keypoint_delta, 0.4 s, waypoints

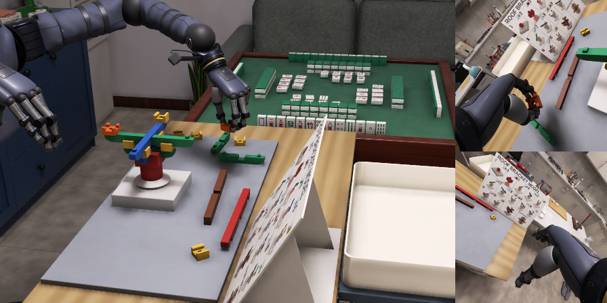R -346 414 1000, 0 100 0, 96 0 -28, 96, tips 15 -12 123, 21 106 124, 4 106 125, -13 107 122, -28 104 102. L -9 594 1487, 3 100 -3, -69 4 72, 28, tips 15 -24 124, 24 -66 125, 6 -68 125, -10 -41 57, -22 -42 51. Camera 743, -1 41 91, 100 2 0

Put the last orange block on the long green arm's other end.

R500500500 L463472451518500494475501501t501489498i499506498m500505498r500499499l501501501
